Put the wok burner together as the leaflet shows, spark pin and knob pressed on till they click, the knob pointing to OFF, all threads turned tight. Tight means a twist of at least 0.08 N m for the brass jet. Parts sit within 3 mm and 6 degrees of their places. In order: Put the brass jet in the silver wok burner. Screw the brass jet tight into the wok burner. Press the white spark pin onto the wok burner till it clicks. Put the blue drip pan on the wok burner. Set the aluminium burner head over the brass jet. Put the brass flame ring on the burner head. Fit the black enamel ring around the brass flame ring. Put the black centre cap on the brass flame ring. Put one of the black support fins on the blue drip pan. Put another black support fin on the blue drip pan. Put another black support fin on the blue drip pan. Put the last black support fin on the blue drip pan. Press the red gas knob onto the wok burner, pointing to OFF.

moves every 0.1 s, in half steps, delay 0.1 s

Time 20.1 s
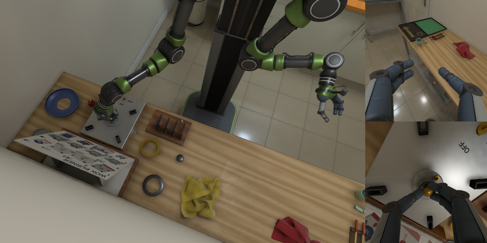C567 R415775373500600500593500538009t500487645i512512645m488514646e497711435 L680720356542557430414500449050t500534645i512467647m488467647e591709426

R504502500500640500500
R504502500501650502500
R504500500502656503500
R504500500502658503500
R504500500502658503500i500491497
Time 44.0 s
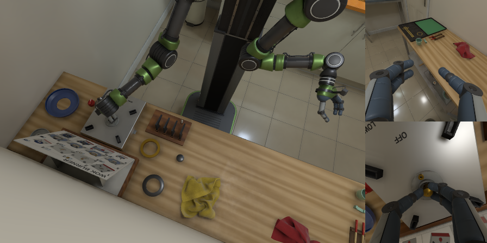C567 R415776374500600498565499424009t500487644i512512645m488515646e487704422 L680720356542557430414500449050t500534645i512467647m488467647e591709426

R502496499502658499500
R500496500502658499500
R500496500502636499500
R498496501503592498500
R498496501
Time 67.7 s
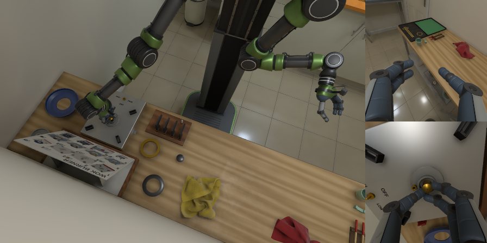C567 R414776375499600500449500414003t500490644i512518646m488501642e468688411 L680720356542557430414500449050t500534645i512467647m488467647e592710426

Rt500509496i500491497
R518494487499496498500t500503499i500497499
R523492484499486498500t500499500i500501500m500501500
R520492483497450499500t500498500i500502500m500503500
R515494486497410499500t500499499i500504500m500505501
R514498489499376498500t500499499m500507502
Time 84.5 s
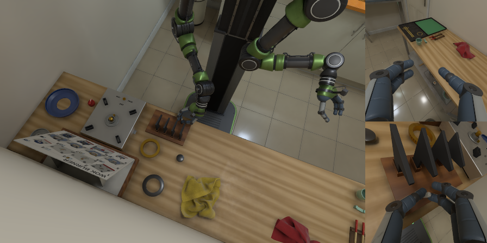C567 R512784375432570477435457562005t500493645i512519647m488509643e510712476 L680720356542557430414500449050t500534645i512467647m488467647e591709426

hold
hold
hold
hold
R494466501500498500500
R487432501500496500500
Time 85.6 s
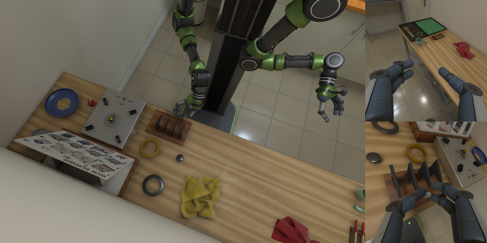C567 R506761375434570472430458558005t500493645i512519647m488509643e511710483 L680720356542557430414500449050t500534645i512467647m488467647e591709426

R437368503499484503500
R434372502501484502500
R428374503501484502500
R420380503501484502500
R412384501499484503500
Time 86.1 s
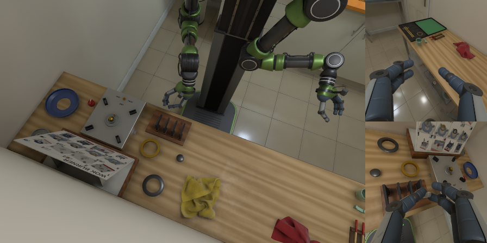C567 R493736375438570465424458550005t500493645i512519647m488509643e520709487 L680720356542557430414500449050t500534645i512467647m488467647e591709426

R403394502499484503500
R392406502499484503500
R378426502500484500500
R369450503500486500500
R362484503501486502500
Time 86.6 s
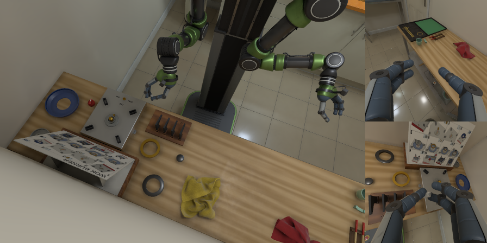C567 R473717375442570458419458541005t500493645i512519647m488509643e528713473 L680720356542557430414500449050t500534645i512467647m488467647e591709426

R362516503501486502500
R369546503501484502500
R379570504500484500500
R394590505500484500500
R403602504498486501500
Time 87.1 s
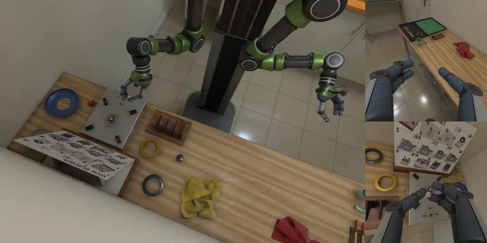C567 R448723375447570452415457532005t500493645i512519647m488509643e522715457 L680720356542557430414500449050t500534645i512467647m488467647e591709426

R413610503499486503500
R420618503501486502500
R428622503501484502500
R433624505500484500500
R441622502500486500500
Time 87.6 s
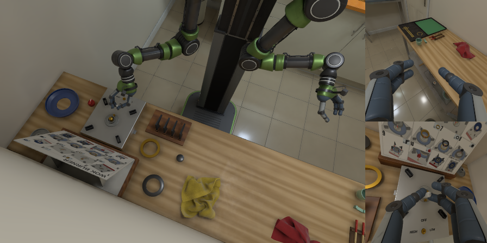C567 R431746375452569446413457523005t500493645i512519647m488509643e516715452 L680720356542557430414500449050t500534645i512467647m488467647e591709426

R449614505500488500500
R464594503500490500500
R479570503
R490546503
R497530502
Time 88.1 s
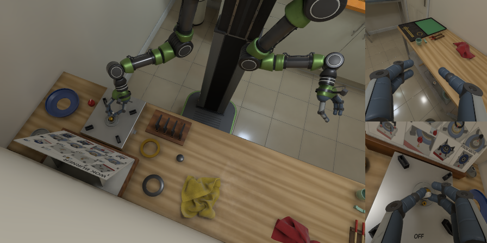C567 R422766375456569443411457516005t500493645i512519647m488509643e508715448 L680720356542557430414500449050t500534645i512467647m488467647e591709426

R499518503
R501510502
R501506502
hold
hold
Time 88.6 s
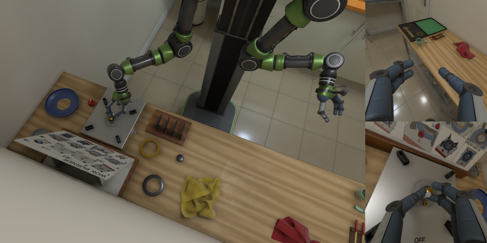C567 R422769375456569443411457516005t500493645i512519647m488509643e507714448 L680720356542557430414500449050t500534645i512467647m488467647e591709426

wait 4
R503496501
hold
hold
hold
R497500511502498499500
R493502520502500496500
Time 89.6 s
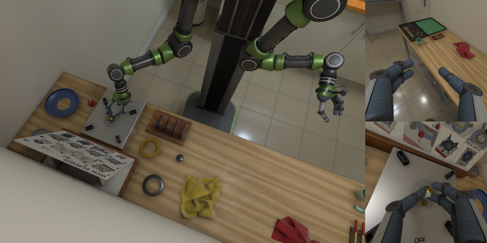C567 R422769375456569443411457516005t500493645i512519647m488509643e507714448 L680720356542557430414500449050t500534645i512467647m488467647e591709426

R489504528506500494500
R489504528505500492500
R492506521504500495500
R497510514
R500512507
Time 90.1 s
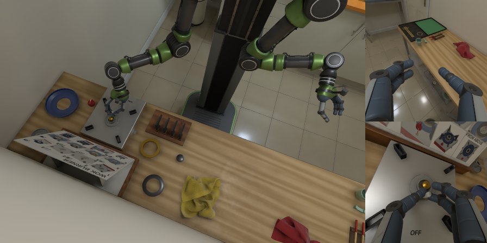C567 R420771379459572445410460515005t500493645i512519647m488509643e505714448 L680720356542557430414500449050t500534645i512467647m488467647e591709426

R501510502
R501508502
R501508502
R501508502
R501508502
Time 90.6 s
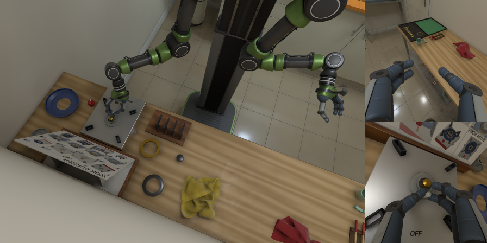C567 R420773379459573445410460515005t500493645i512519647m488509643e505714448 L680720356542557430414500449050t500534645i512467647m488467647e591709426

R503510501
R503510501
R503512501
R503514501
R504514502
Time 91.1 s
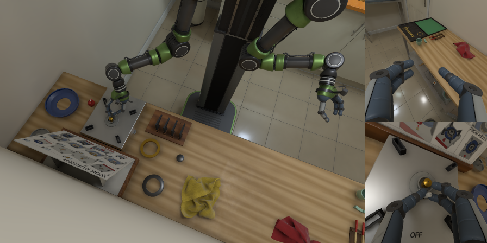C567 R419774379459572445410460515004t500494644i512519647m488511643e504714447 L680720356542557430414500449050t500534645i512467647m488467647e591709426

hold
R504508502
R502504503
R501502502
hold
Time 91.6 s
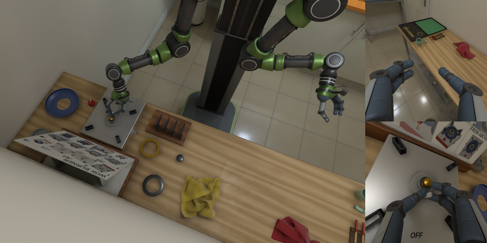C567 R420774379459572445410459515004t500495644i512519647m488511643e504714447 L680721356542557430414500449050t500534645i512467647m488467647e591709426

hold
R503502501
hold
hold
R503504501
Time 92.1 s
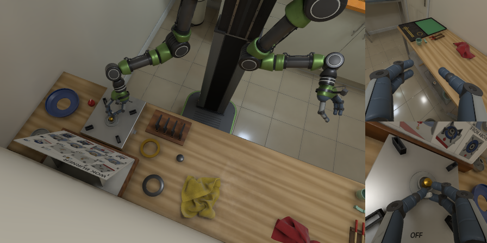C567 R420774379459573445410460515004t500495644i512519647m488511643e504714447 L680720356542557430414500449050t500534645i512467647m488467647e591709426

R501508502
R501512502
R502514503
R504516502
R504518502
R503518501
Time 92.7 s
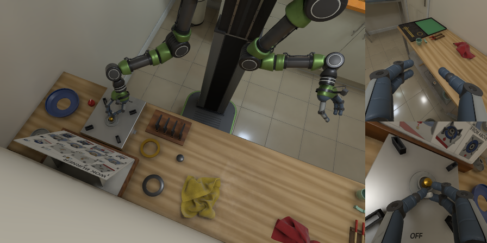C567 R419775379458572445410459515003t500495644i512519647m488512643e504714447 L680720356542557430414500449050t500534645i512467647m488467647e591709426

hold
hold
hold
R501508502
R501504502
R501500502
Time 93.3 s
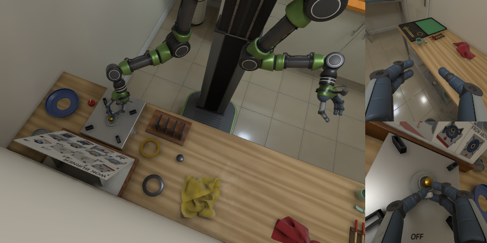C567 R420775379458572445410459515003t500495643i512519647m488512643e504714447 L680721356542557430414500449050t500534645i512467647m488467647e591709426

R501500502
R501500502
hold
R502500503
hold
hold
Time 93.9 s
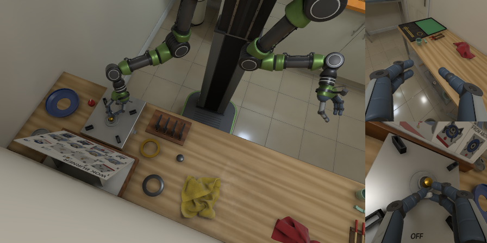C567 R420775379459573445410460515003t500495644i512519647m488512643e504714447 L680720356542557430414500449050t500534645i512467647m488467647e591709426

R501498502
R501496502
hold
hold
R501496502
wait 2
Rt500509495m500485494
Rt500501500m500499500
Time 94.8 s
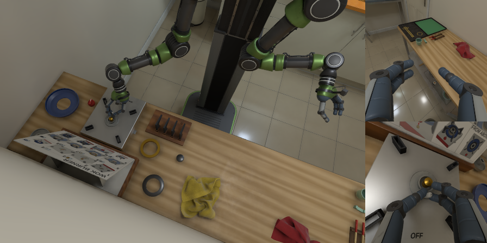C567 R419775379459573445409460515004t500495644i512519647m488511643e504714447 L680720356542557430414500449050t500534645i512467647m488467647e591709426

Rt500499500i500502500m500501500
Rt500498500i500503500m500503500
Rt500497499i500505500m500503500
Rt500488500i500508500m500509501
Rt500482500i500506500m500513502
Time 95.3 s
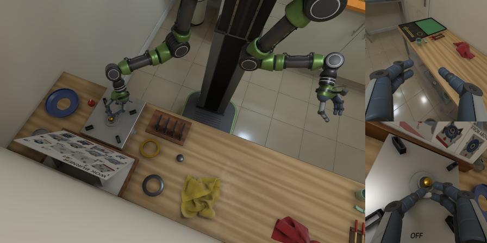C567 R419775379459573445410460515011t500491644i512523647m488515644e504714447 L680720356542557430414500449050t500534645i512467647m488467647e591709426

Rt500485501i500502500m500510502
R503498501t500493501i500497500m500504502
Rm500499501
hold
hold
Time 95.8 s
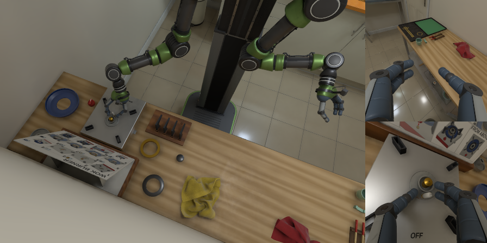C567 R420775379459573445410460515032t500475646i512524647m488524646e504714447 L680720356542557430414500449050t500534645i512467647m488467647e591709426

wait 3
R502496503
hold
hold
R501480502
R503450501
R499422503499506498500
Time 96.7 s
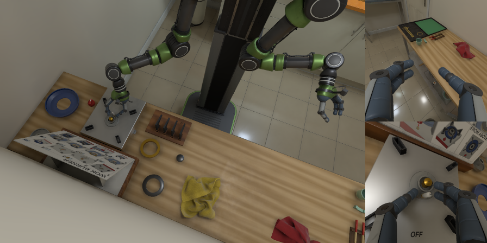C567 R420773379459573445410460515031t500476646i512523647m488523646e505714447 L680720356542557430414500449050t500534645i512467647m488467647e591709426

R494410506499520494500
R487406513496532489500
R481406516492542486500
R476406519492546486500
R475406520490548487500
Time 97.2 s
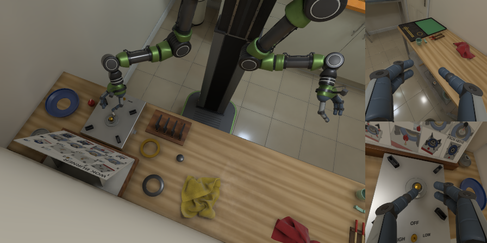C567 R417756381454574451411466531031t500476646i512523647m488523646e506714448 L680720356542557430414500449050t500534645i512467647m488467647e591709426

R471406522490548487500
R469406523487548487500
R468408524487548487500
R466410525488548488500
R464412529487548489500
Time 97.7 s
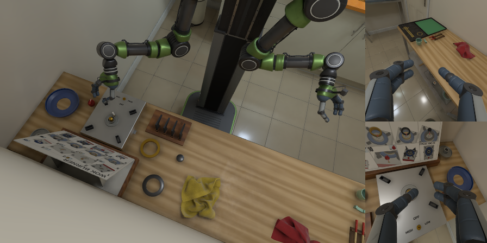C567 R411738385447576462424477560031t500476646i512523647m488523646e505714448 L680720356542557430414500449050t500534645i512467647m488467647e591709426

R460414531486548492500
R458420532486546492500
R460428531487542494500
R468446524490534494500
R480466517
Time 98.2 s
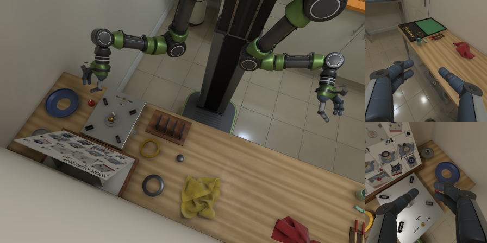C567 R403723391441576473445487583031t500476646i512523647m488523646e500713447 L680720356542557430414500449050t500534645i512467647m488467647e591709426

hold
hold
hold
R503496501498500501500
hold
hold
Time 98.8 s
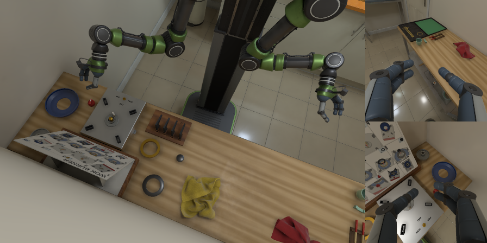C567 R400720393440576475450489586031t500476646i512523647m488523646e498713447 L680720356542557430414500449050t500534645i512467647m488467647e591709426

hold
B500497500
B500489500
B499478499
B499466499
B499456499
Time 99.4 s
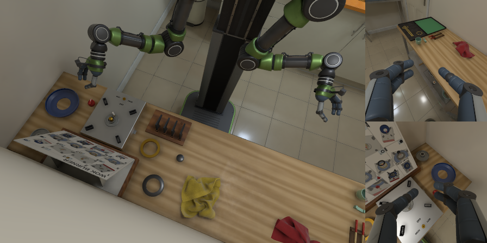C567 R398719393440576475451489586031t500476646i512523647m488523646e495713448 L677721357542558430414500449050t500534645i512467647m488467647e587709428

B499449500
R491504505 B498444499
B498441499
B499440499
B499443499
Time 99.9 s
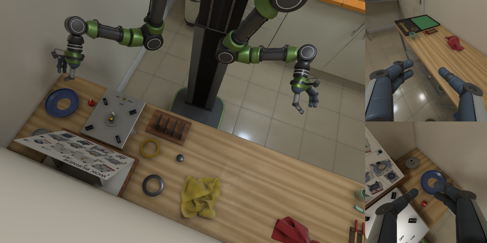C567 R370720404440576475451490586031t500476646i512523647m488523646e469713458 L650720367542557430414500449050t500534645i512467647m488467647e562709437

B499448499
B499455500
B499464500
B499475499
B500486499
